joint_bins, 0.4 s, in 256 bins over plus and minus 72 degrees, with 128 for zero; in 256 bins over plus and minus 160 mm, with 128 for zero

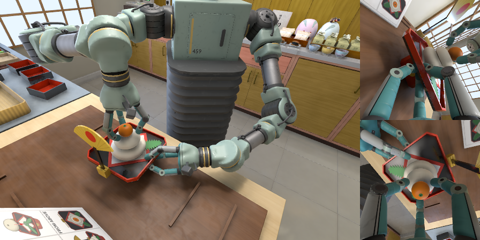R joints 81 57 -71 118 136 -128 -159, 428 -288 166, 1 0 -100, -8 -100 0, 51, tips 0 -34 147, 29 17 147, -29 17 147. L joints 50 8 -74 73 -58 40 -97, 469 -225 75, -8 -99 -13, -2 -13 99, 0, tips 0 11 145, 5 -5 145, -5 -5 146. Torso joints 347. Base. Camera 816 -183 515, -77 10 -63, 8 100 5

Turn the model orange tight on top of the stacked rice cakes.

128 128 128 128 128 128 128 79 128 133 128 124 125 128 132 126 128 128 128 128 128 128 128 128 69 128 128 128 128 128 128 128 128 128 128 128 128 128
